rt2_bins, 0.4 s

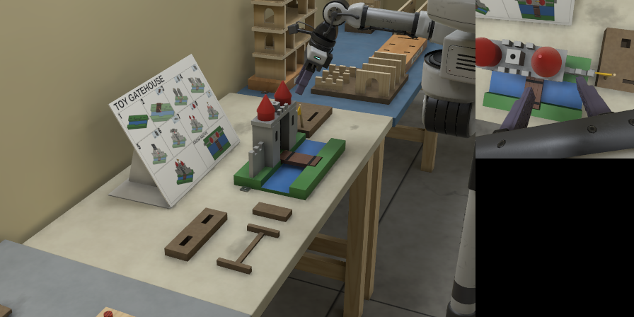R 739 -201 213, 35 22 -91, 54 -84 0, 62. Base. Camera -174 1211 839, 56 -69 -45, -79 -62 -4

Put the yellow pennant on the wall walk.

0 131 106 119 117 143 181 111 128 128 128
